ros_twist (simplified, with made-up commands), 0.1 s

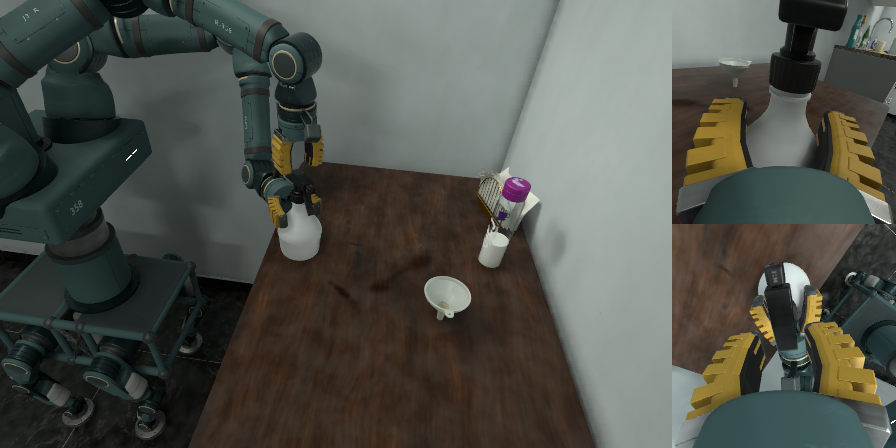R 622 -34 224, 0 0 -100, -78 -63 0, 37. L 622 -35 101, 66 -75 5, -75 -67 0, 58. Camera 774 -708 642, -8 77 -64, 99 14 4

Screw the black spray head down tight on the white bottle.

right_twist: {linear: {x: -0.002, y: 0.000, z: -0.075}, angular: {x: 0.00, y: -0.01, z: -0.03}}
right_gripper: {position: 0.032}
left_twist: {linear: {x: 0.000, y: 0.000, z: 0.000}, angular: {x: 0.00, y: 0.00, z: 0.00}}
left_gripper: {position: 0.048}
